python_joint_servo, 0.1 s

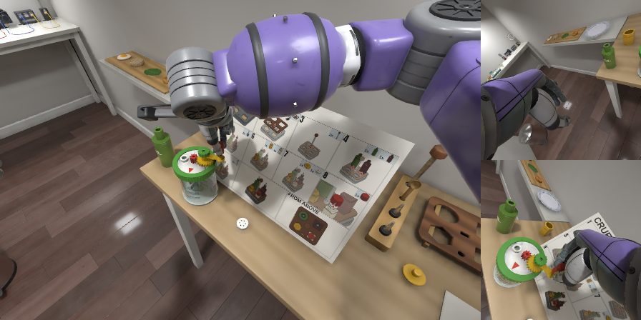R joints 108 25 -99 110 58 -94 99, 468 -45 1088, -3 -9 -100, 97 -25 -1, 9, tips 14 33 124, 24 56 125, 7 57 126, -10 43 56. L joints 123 89 -99 130 71 -73 48, 392 333 1153, 0 0 -100, -100 -8 0, 28, tips 15 -25 124, 24 -68 125, 6 -68 125, -10 -41 66. Torso joints 520. Base. Head -12 46. Camera 105 -17 1417, 68 -14 -72, -21 -98 0
right.servo_j([1.890, 0.432, -1.726, 1.925, 1.015, -1.635, 1.729])
right.gripper.move(0.009)
right.move_thumb(0.014, 0.033, 0.124)
right.move_index(0.024, 0.056, 0.125)
right.move_middle(0.007, 0.057, 0.126)
right.move_ring(-0.010, 0.043, 0.056)
left.servo_j([2.145, 1.558, -1.736, 2.268, 1.232, -1.273, 0.841])
left.gripper.move(0.028)
left.move_thumb(0.015, -0.025, 0.124)
left.move_index(0.024, -0.068, 0.125)
left.move_middle(0.006, -0.068, 0.125)
left.move_ring(-0.010, -0.041, 0.066)
torso.move(0.520)
base.move(0.000, 0.000, 0.000)
head.move(-0.209, 0.802)

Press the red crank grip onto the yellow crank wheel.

right.servo_j([1.882, 0.428, -1.730, 1.918, 1.006, -1.630, 1.730])
right.gripper.move(0.000)
right.move_thumb(0.015, 0.052, 0.118)
right.move_index(0.022, 0.049, 0.122)
right.move_middle(0.006, 0.044, 0.119)
right.move_ring(-0.010, 0.042, 0.056)
left.move_index(0.025, -0.068, 0.125)
